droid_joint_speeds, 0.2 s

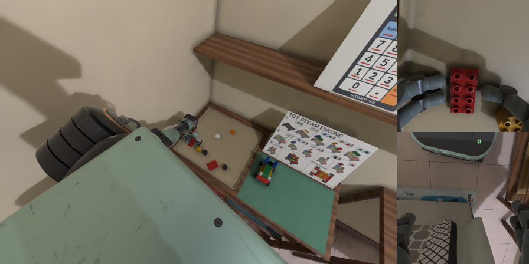R joints -29 11 64 16 -36 -23, 103 -331 687, 0 0 -100, 97 26 0, 126, tips 0 -75 146, 12 74 147, -12 74 147. L joints 17 20 43 22 -63 95, 441 434 803, 0 0 -100, 36 -93 0, 42, tips 0 30 129, 12 -28 130, -12 -29 130. Torso joints 935. Base. Head 44 56. Camera 102 49 1685, 40 39 -83, 69 -72 0

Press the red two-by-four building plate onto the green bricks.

[0.00, 0.00, 0.00, 0.00, 0.00, 0.00, 0.00, 0.000, 0.000, 0.000, 0.000, 0.000, 0.000, 0.000, 0.000, 0.000, 0.00, 0.00, 0.01, 0.00, 0.00, 0.00, 0.72, 0.000, -0.025, -0.001, 0.000, 0.021, 0.005, 0.000, 0.021, 0.004, 0.000, 0.000, 0.000, 0.00, 0.00, 0.00]
